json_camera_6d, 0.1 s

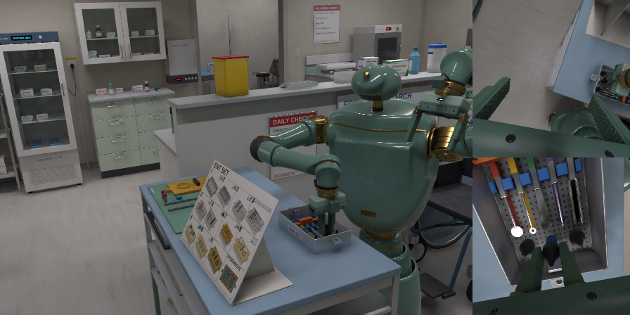R 292 233 1327, 5 95 30, 92 -16 36, 23. L 495 -40 1049, -35 94 6, -50 -24 83, 110. Base. Camera 679, -5 -96 -29
{"right": {"position": [0.292, 0.233, 1.327], "rotation": [-0.389, -0.256, 0.885, 0.920, -0.155, 0.359], "gripper": 0.023}, "left": {"position": [0.495, -0.040, 1.049], "rotation": [-0.795, -0.260, -0.549, -0.499, -0.236, 0.834], "gripper": 0.110}, "base": [0.000, 0.000, 0.000]}

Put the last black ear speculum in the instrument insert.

{"right": {"position": [0.293, 0.251, 1.332], "rotation": [-0.390, -0.254, 0.885, 0.920, -0.154, 0.361], "gripper": 0.013}, "left": {"position": [0.495, -0.041, 1.049], "rotation": [-0.795, -0.260, -0.549, -0.499, -0.236, 0.834], "gripper": 0.110}, "base": [0.000, 0.000, 0.000]}
